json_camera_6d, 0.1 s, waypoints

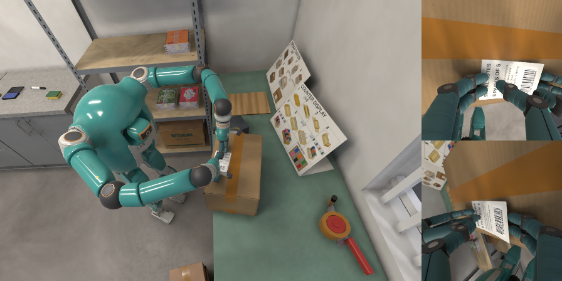R 38 109 930, 29 -4 96, -20 98 10, 52, tips 0 -34 146, 12 34 146, -12 36 147. L 57 54 995, 4 80 60, -20 59 -78, 12, tips 0 15 145, 12 -14 146, -12 -14 146. Base. Camera 1015, -9 -63 -78
{"right": {"position": [0.038, 0.109, 0.930], "rotation": [0.936, 0.216, -0.278, -0.196, 0.976, 0.098], "gripper": 0.052, "thumb": [0.000, -0.034, 0.146], "index": [0.012, 0.034, 0.146], "middle": [-0.012, 0.036, 0.147]}, "left": {"position": [0.057, 0.054, 0.995], "rotation": [0.978, 0.094, -0.185, -0.204, 0.590, -0.781], "gripper": 0.012, "thumb": [0.000, 0.015, 0.145], "index": [0.012, -0.014, 0.146], "middle": [-0.012, -0.014, 0.146]}, "base": [0.000, 0.000, 0.000]}

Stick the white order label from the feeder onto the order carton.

{"right": {"position": [0.034, 0.124, 0.920], "rotation": [0.936, 0.215, -0.279, -0.194, 0.976, 0.101], "gripper": 0.057, "thumb": [0.000, -0.034, 0.146], "index": [0.012, 0.033, 0.146], "middle": [-0.012, 0.045, 0.148]}, "left": {"position": [0.058, 0.056, 0.997], "rotation": [0.979, 0.095, -0.182, -0.203, 0.592, -0.780], "gripper": 0.015, "thumb": [0.000, 0.015, 0.145], "index": [0.012, -0.016, 0.148], "middle": [-0.012, -0.017, 0.148]}, "base": [0.001, 0.000, 0.000]}
